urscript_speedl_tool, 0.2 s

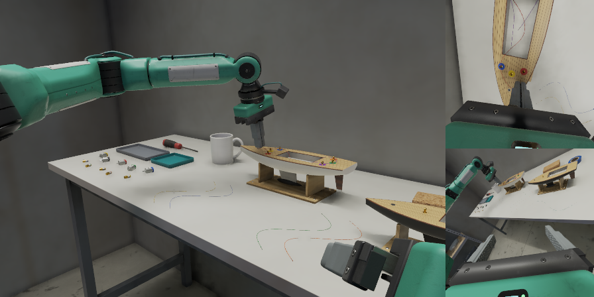R 133 178 233, -1 43 90, 89 42 -19, 110. L 92 230 952, 14 98 13, -70 19 -68, 1. Camera 1153, -1 25 97, 100 4 0

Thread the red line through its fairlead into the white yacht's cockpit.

speedl(in_tool([0.000, 0.000, 0.000, 0.00, 0.00, 0.00]), a=5) # right
rq_move(0) # right
speedl(in_tool([0.024, 0.005, 0.015, 0.00, 0.00, 0.00]), a=5) # left
rq_move(244) # left
